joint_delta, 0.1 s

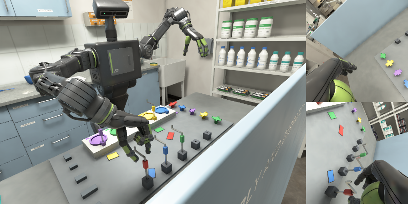R joints 87 42 -84 47 124 -68 -102, 654 -306 120, 43 1 -90, -1 100 0, 15, tips 15 26 124, 15 68 126, 6 44 74, -10 40 66, -21 39 60. L joints -7 129 28 123 104 -58 53, 414 257 300, 0 0 -100, -100 0 0, 96, tips 15 12 123, 21 -106 124, 4 -106 125, -13 -107 122, -28 -104 102. Torso joints 434. Base. Camera 961 -512 423, -70 59 -39, 66 75 -6

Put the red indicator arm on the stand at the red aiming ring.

R485477507459501498476501t500500500i500501500m500500500r500500499l501500499 L501500500501500500500500 B500500500
